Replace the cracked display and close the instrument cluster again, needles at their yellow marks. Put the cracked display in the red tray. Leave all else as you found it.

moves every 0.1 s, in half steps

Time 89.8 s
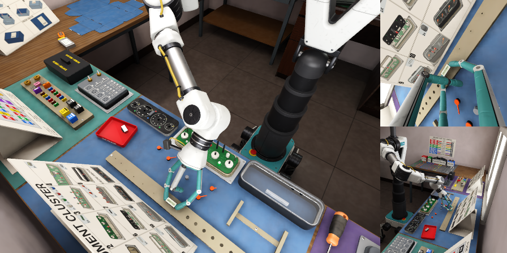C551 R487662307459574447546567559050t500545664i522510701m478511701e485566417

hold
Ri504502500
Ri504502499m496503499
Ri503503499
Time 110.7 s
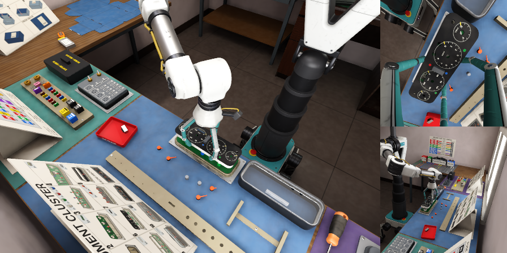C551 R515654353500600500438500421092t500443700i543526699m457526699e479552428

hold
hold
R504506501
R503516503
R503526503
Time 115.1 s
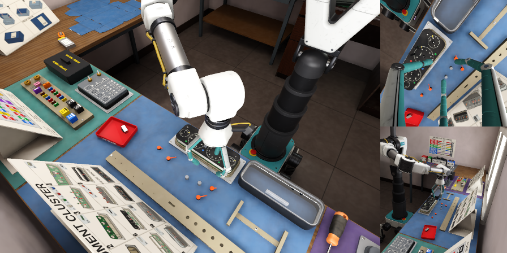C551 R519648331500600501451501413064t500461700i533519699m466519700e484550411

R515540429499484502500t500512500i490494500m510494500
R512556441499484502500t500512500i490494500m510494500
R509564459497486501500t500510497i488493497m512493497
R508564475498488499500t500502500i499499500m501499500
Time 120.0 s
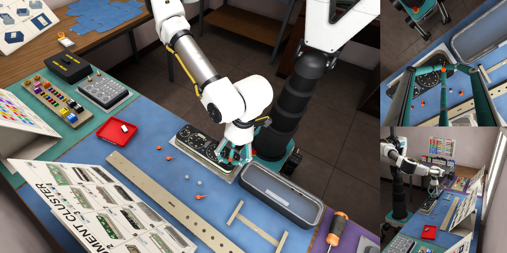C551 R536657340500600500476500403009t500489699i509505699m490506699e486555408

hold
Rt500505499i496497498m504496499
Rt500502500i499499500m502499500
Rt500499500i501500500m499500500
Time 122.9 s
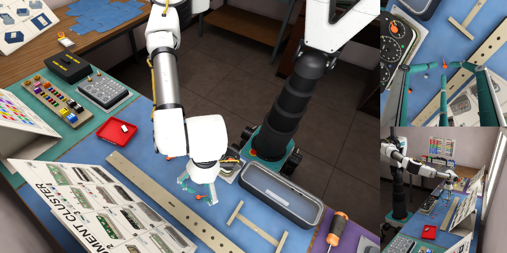C551 R510660314501600501447501415037t500475699i521513699m479512699e492558397

R490550491
hold
hold
hold
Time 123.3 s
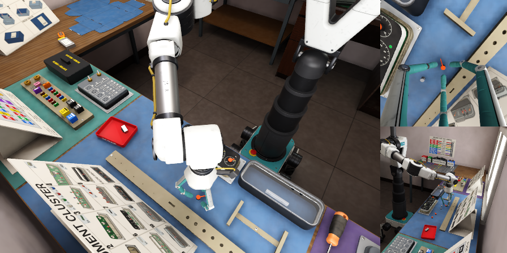C551 R509665313500600500444500417037t500475699i521513699m479512699e494562396

hold
R502504501499490502500t500505500i496498500m503498500
R500510500499484502500
R502518501500484500500t500505500i496498500m503498500
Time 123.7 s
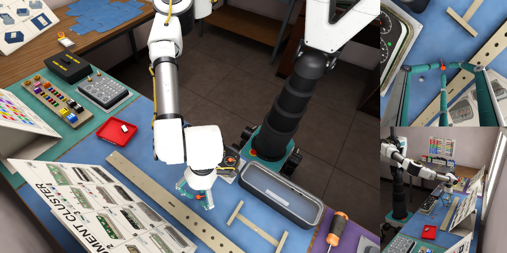C551 R509665313500600500448500415030t500479699i519511699m481510699e494562396

R502518501t500505500i496498500m503498500
R502514501500496500500i496498500m503499500
Rt500505500i496498500m503499500
Rt500504500i497498500m503499500
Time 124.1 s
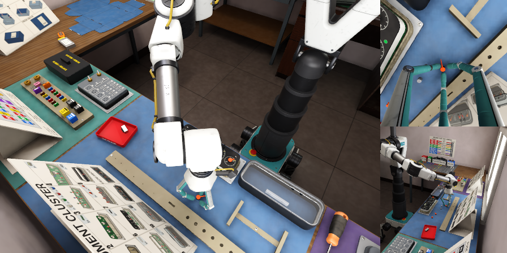C551 R509668313500600500451500413019t500485699i514508699m485509699e494564395

Rt500504500i497498500m503498500
Rt500505500i497497500m503498500
Ri497498500m503498500
Rt500505500i497498500m503498500
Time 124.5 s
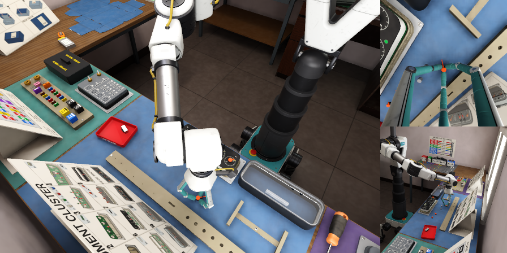C551 R509668313500600500451500413012t500489700i511506699m488507699e494564395

R502500501t500499500i496498500m499500500
Rt500502499i498499499m502499499
R502498501t500506497i494497497m508496497
R501488503
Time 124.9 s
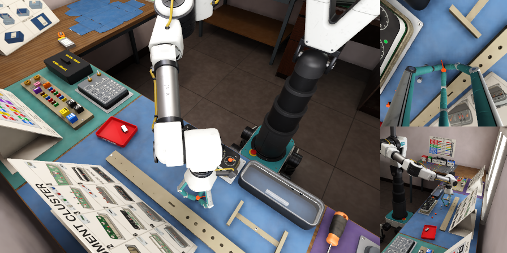C551 R509668313500600500451500413010t500490699i509505699m488507699e494564395

R503470503t500505499m507496498
R507446511500502500500m506495498
R513426525500504500500
R526422552500506500500e463450545
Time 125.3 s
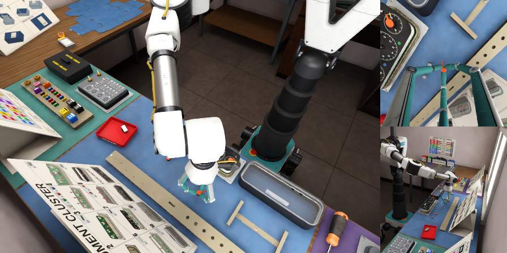C551 R510659315500600500450500413009t500490699i509505699m488507699e492560397

R536428580500506500500
R547450605500506500500
R552472616500508500500
R553490619503508499500
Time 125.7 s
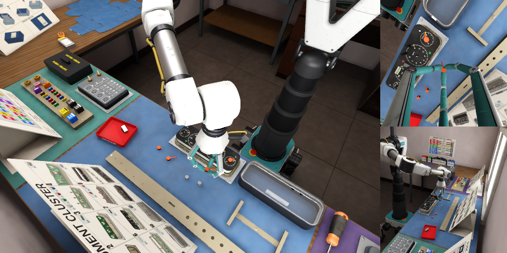C551 R517652332499600499447499415009t500490699i509505698m488507699e485552409

R551500614503506499500
R543510593503504499500
R533516569
R521512540
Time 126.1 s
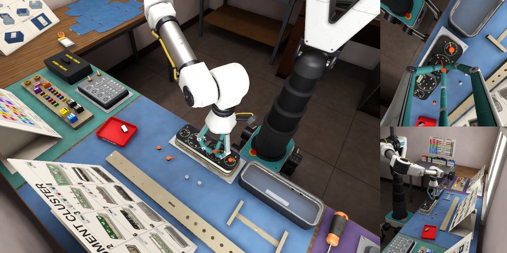C551 R523653346500600499445499417009t500490699i509505698m488507699e481552419

R511506518
Ri495499499m507495497
hold
hold
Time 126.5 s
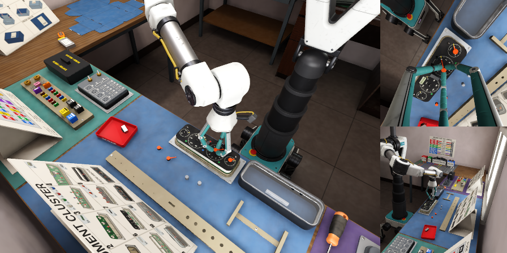C551 R524654349500600500445500417009t500490699i509506699m488507699e481553421

R504502501500498500500
R505506504500496500500
R505508504
R506508502
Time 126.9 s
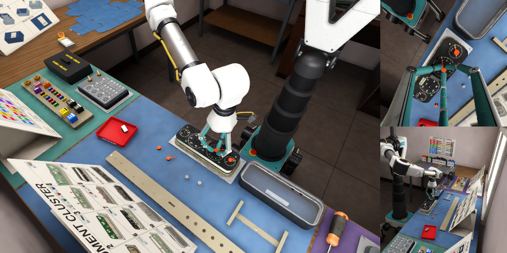C551 R525655349500600500446500416009t500490699i509506699m488506699e481554421

R504508501
R502508501
Ri495498498m507497498
hold
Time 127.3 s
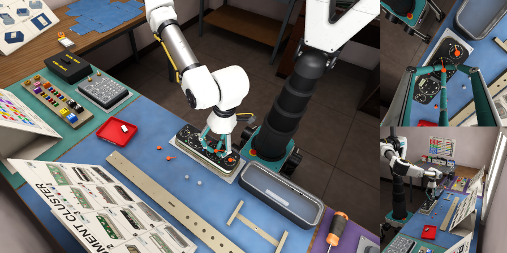C551 R525657349500600500446500416009t500490699i509506699m488507699e481554420

hold
hold
hold
Rt500502499i498499499m504498499
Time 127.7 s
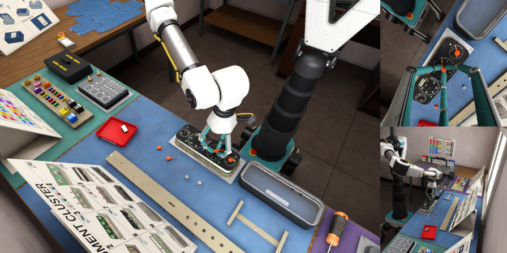C551 R525657349500600500446500416009t500490699i509505699m489507699e481554420

Rt500499500i499500500m500500501
Ri501501500m499500500
Rt500498500i501501500m498501500
Rt500498500i502501500
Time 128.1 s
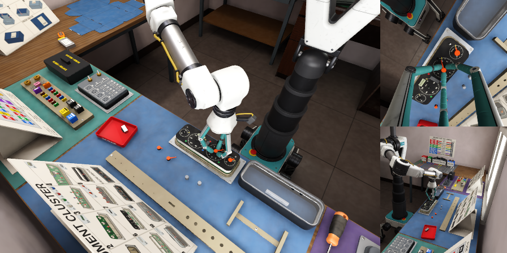C551 R525657349500600500446500416013t500489699i510506699m487508699e481554421

Rt500497500i502502500m497502500
Rt500489500i507504500m491505500
Rt500484500i510505500m487507500
Rt500485500m487507500
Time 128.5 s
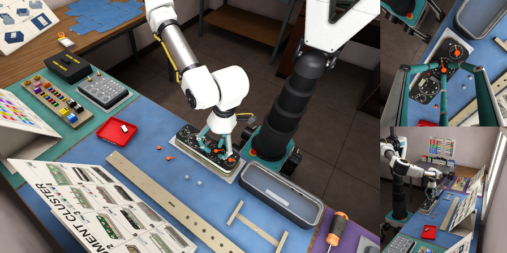C551 R525657349500600500446500416031t500477699i517510699m479512699e481554421

Rt500496500
R504488501m499501501
R504470501t500504501m502499501
R498440499500498500500t500502500m504498500e493466510
